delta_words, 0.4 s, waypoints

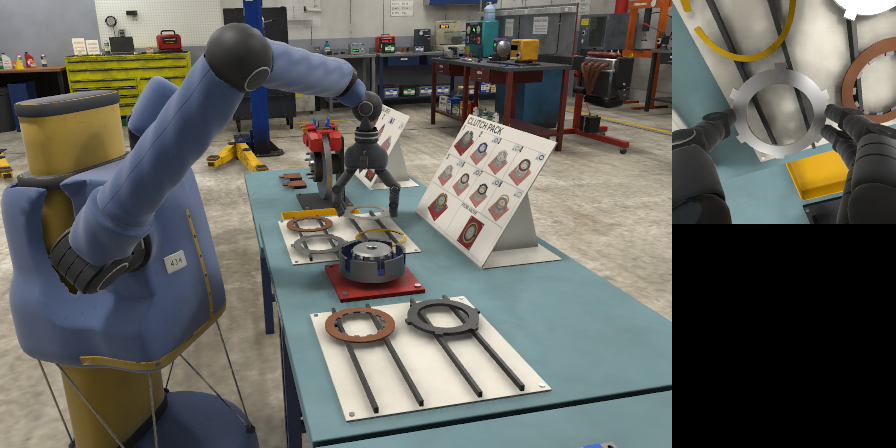R 65 454 1441, -2 100 0, -98 -2 19, 113, tips 0 -74 176, 15 62 178, -15 62 178. Base. Camera 1340, -1 32 95, 100 3 0

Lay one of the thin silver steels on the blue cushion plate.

R left 5 up 51 near 157 ccw 10 close 15t500514501i500491500m500491500 B500500500
